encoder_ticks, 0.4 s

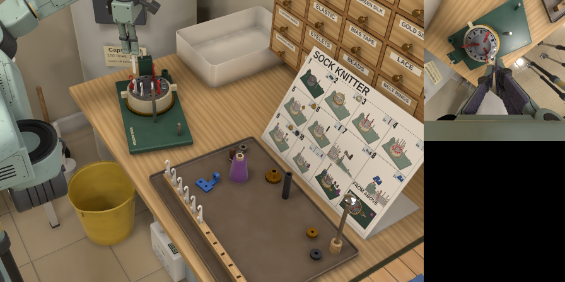R joints -93 111 70 90 68 109 36, 577 345 244, 0 -1 -100, -63 -78 1, 3. Torso joints 607. Base. Camera 195 -811 1016, 35 64 -68, 88 -47 2
985,3308,2850,3068,2819,3283,2452,3,607,0,0,2048

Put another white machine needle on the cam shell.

998,3257,2918,3015,2900,3237,2583,0,608,0,0,2048
